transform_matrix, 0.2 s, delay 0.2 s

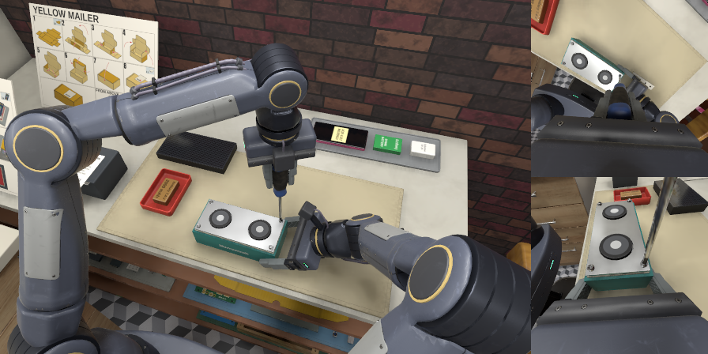R 412 -36 826, -3 81 -58, 100 4 0, 90. L 444 -42 1020, 0 0 -100, 52 -85 0, 29. Base. Camera 69 -184 1542, 56 25 -79, 37 -93 -4
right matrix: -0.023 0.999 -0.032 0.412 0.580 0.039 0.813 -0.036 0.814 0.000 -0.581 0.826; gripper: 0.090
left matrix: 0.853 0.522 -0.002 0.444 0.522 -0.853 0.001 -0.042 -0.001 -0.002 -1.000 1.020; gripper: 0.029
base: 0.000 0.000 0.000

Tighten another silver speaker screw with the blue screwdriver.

right matrix: -0.022 0.999 -0.035 0.411 0.582 0.041 0.812 -0.036 0.813 -0.003 -0.582 0.825; gripper: 0.080
left matrix: 0.940 -0.341 -0.001 0.446 -0.341 -0.940 0.005 -0.041 -0.003 -0.004 -1.000 1.016; gripper: 0.000
